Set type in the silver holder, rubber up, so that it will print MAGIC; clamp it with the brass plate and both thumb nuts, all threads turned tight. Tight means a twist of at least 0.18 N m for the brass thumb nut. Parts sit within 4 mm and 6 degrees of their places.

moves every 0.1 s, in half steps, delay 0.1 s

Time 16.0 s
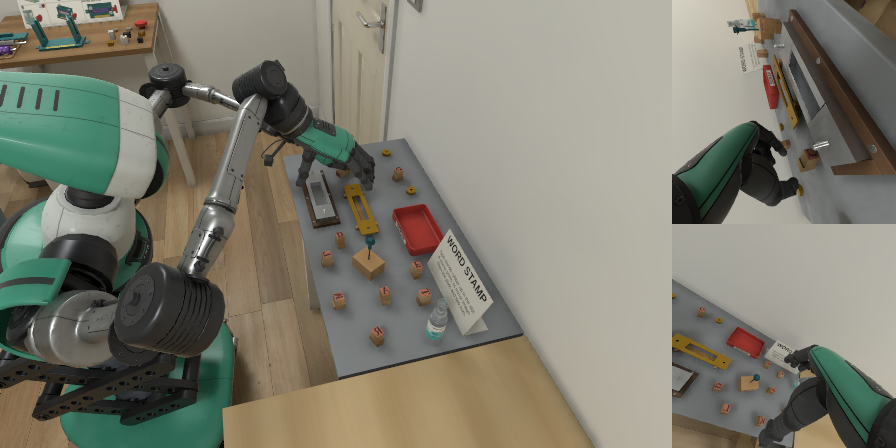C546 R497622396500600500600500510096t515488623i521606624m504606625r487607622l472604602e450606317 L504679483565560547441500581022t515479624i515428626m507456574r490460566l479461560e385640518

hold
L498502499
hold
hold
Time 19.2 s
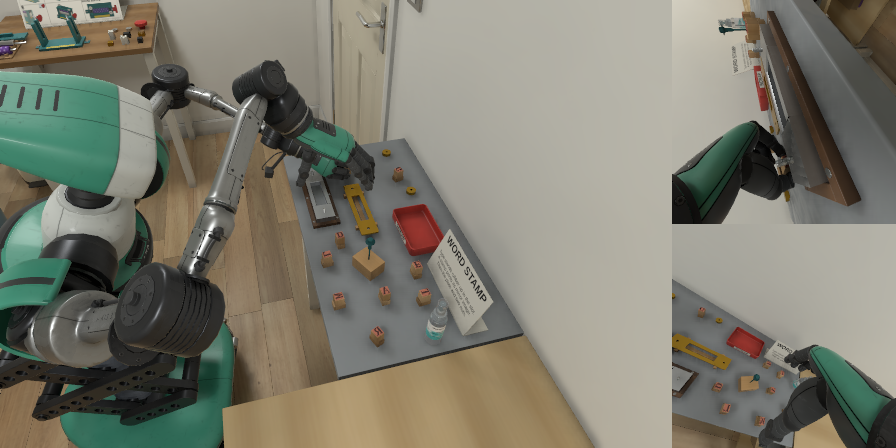C546 R497622396500600500600500510096t515488623i521606624m504606625r487607622l472604602e450606317 L503688482564560548440500580007t515470625i516439626m507456574r490460566l479461560e386641517

Lt501489497i501511496m500500497r500500497l500500497
Lt501485495i502513495l501500497
Lm500500497r500500497
Lt501485496i502513496m500500497r500500497l501499498
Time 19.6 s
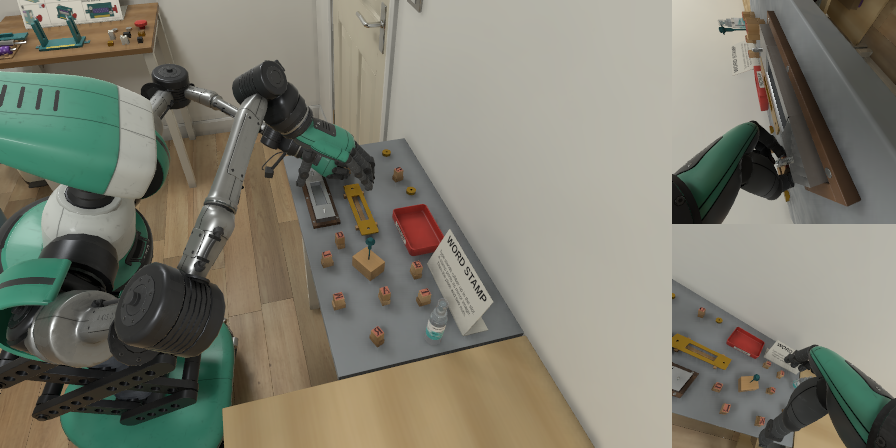C546 R497622396500600500600500510096t515488623i521606624m504606625r487607622l472604602e450606317 L503688482564560548440500580006t515469624i516441625m507456571r490460563l479461557e386641517

Lm500500497l501500498
Li502514495m500500497r500500497l500500498
Lt502486496m500500497r500500497l500500498
hold
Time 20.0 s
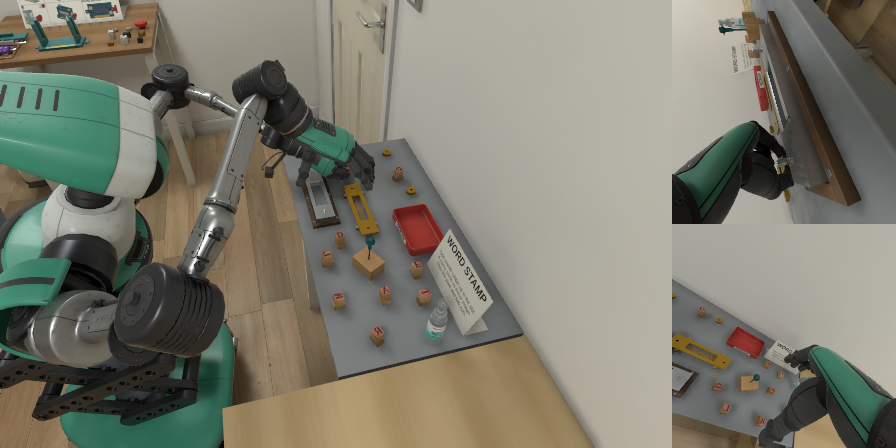C546 R497622396500600500600500510096t515488623i521606624m504606625r487607622l472604602e450606317 L503688482564560548440500580005t515469624i516441626m507456568r490460560l479460554e386641517

Lm500500497r500499497l500499498
L498484499
L498462499499498502500m500500497l500499498
L500460500492494510500
